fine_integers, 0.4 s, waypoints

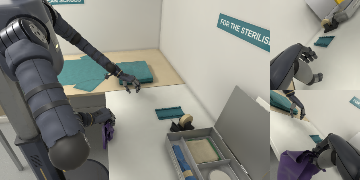R 292 -111 967, 38 19 -91, 81 41 42, 1, tips 16 34 125, 22 51 126, 4 50 126, -13 47 122, -28 49 109. L 502 171 929, 28 -24 -93, -71 60 -38, 45, tips 15 -17 124, 21 -77 126, 4 -77 125, -12 -77 121, -28 -80 109. Base. Camera 236 -794 1611, 23 80 -56, 96 -28 -1
29169,-11085,96748,14927,24424,5416,92,1569,3426,12514,2165,5073,12560,351,4962,12618,-1289,4723,12194,-2773,4941,10917,50168,17084,92926,-12414,26625,-5216,4537,1526,-1682,12404,2124,-7703,12551,350,-7735,12510,-1241,-7741,12146,-2794,-7969,10949,0,0,0

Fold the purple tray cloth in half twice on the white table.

29917,-11068,96719,14048,25058,5610,0,1605,4744,12141,2058,4316,12269,404,4540,12407,-1289,4718,12194,-2767,4990,10914,50136,16929,92205,-12231,26683,-5153,4519,1532,-1744,12403,2127,-7710,12554,347,-7721,12507,-1242,-7720,12149,-2789,-7986,10947,1,0,-1
